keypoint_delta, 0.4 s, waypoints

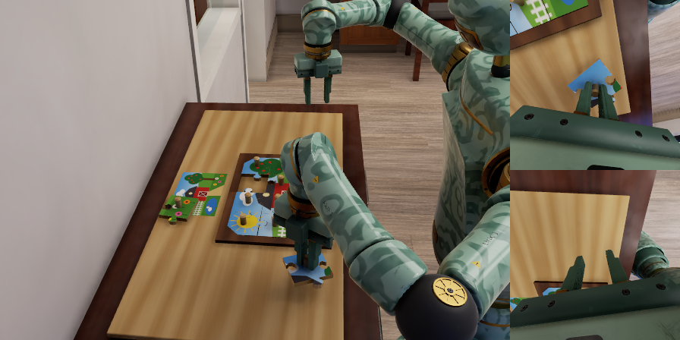R 133 628 1222, 1 100 0, 99 -1 13, 38. L 62 655 665, 0 100 1, 79 1 -61, 13. Base. Camera 1655, -3 57 82, 100 5 0

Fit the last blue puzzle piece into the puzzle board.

R500500500 L458494631495500516507500483
